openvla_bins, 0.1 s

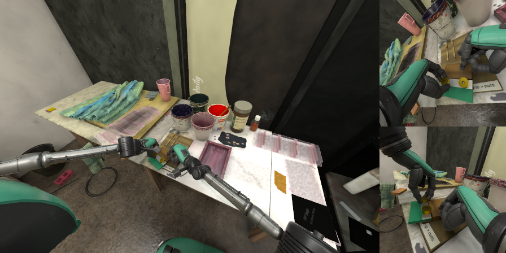R -108 146 670, -64 33 70, -19 -94 27, 0, tips 21 44 80, 17 50 125, 6 44 75, -10 40 66, -22 38 60. L -182 141 665, 5 72 69, -14 69 -71, 15, tips 21 -33 123, 23 -65 126, 5 -61 124, -10 -41 58, -21 -40 52. Base. Camera 595, -4 -73 -69

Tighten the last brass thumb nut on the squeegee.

128 128 128 128 128 128 0 128 128 128 128 128 128 128 128 128 128 128 128 128 128 128 128 128 128 127 130 131 0 130 137 132 129 121 131 128 125 130 128 128 129 128 128 129 128 128 128
